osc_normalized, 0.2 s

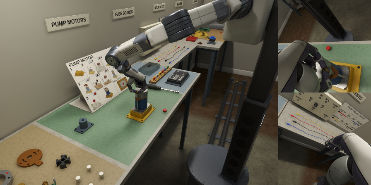R 305 -470 496, 0 0 -100, 100 0 0, 96, tips 15 -12 123, 21 106 124, 4 106 125, -13 107 122, -28 104 102. L 321 555 145, 0 0 -100, 60 80 0, 0, tips 18 -35 106, 19 -55 108, 7 -45 63, -10 -43 56, -22 -41 51. Camera -264 1165 608, 60 -64 -48, -73 -69 0

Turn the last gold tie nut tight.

[0.000, 0.000, 0.000, 0.000, 0.000, 0.000, -1.00, 0.000, 0.000, 0.000, 0.000, 0.000, 0.000, 0.000, 0.000, 0.000, 0.000, 0.000, 0.000, 0.000, 0.000, 0.000, -0.010, 0.002, 0.000, 0.006, 0.007, -0.450, 1.00, 0.000, 0.000, 0.000, 0.000, 0.000, 0.000, 0.000, 0.000, 0.000, 0.000, 0.000, 0.000, 0.000, 0.000, 0.000]
